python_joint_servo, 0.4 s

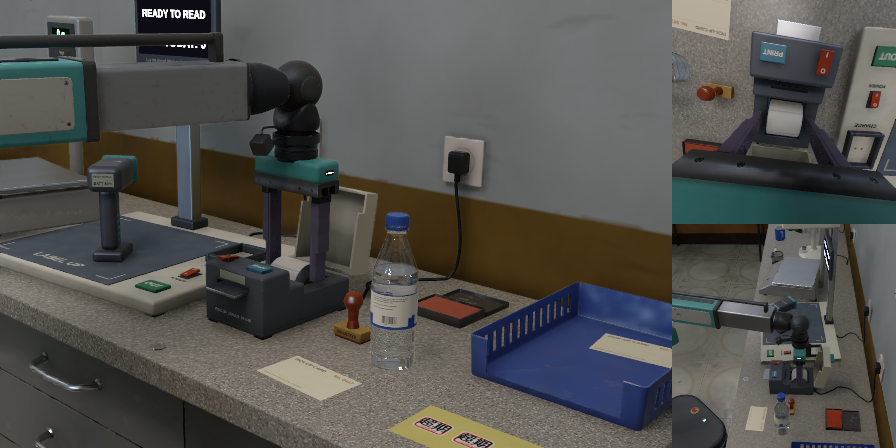R joints 59 91 193 0 -91 -12, 419 -609 907, 0 0 -100, 73 69 0, 80. Torso joints 648. Camera -812 -545 1286, 96 -10 -25, -10 -100 2
arm.servo_j([1.026, 1.580, 0.193, 0.002, -1.582, -0.214])
arm.gripper.move(0.080)
torso.move(0.648)

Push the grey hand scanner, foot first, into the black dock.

arm.servo_j([0.990, 1.652, 0.176, 0.002, -1.653, -0.234])
arm.gripper.move(0.100)
